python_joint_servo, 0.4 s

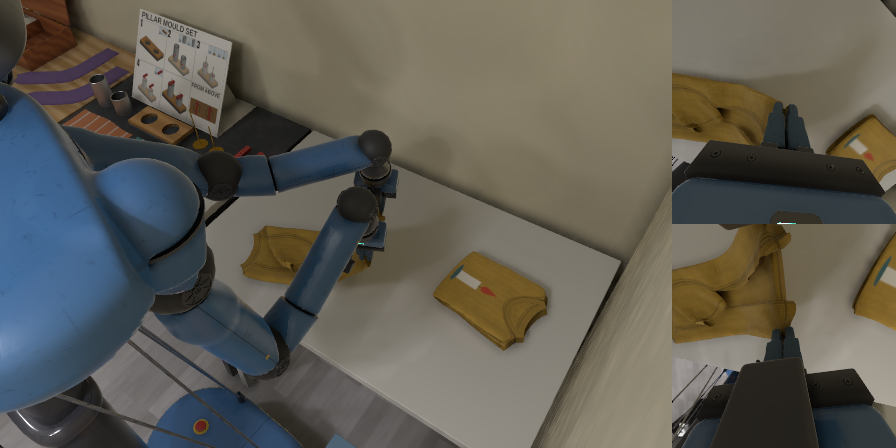R joints 0 8 115 7 -109 -24, 509 -189 157, 24 11 -97, 46 -89 1, 6. L joints -34 54 38 -11 -86 -118, 644 -122 156, 19 9 -98, 46 -89 0, 7. Torso joints 721. Base. Camera -83 -667 1129, 48 45 -75, 63 -77 -6
right.servo_j([-0.004, 0.144, 1.998, 0.120, -1.900, -0.425])
right.gripper.move(0.006)
left.servo_j([-0.601, 0.939, 0.666, -0.184, -1.502, -2.062])
left.gripper.move(0.007)
torso.move(0.721)
base.move(0.000, 0.000, 0.000)

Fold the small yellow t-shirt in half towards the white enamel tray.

right.servo_j([-0.051, 0.121, 2.035, 0.099, -1.896, -0.388])
right.gripper.move(0.007)
left.servo_j([-0.585, 0.838, 0.872, -0.171, -1.588, -2.089])
base.move(0.000, 0.000, 0.001)
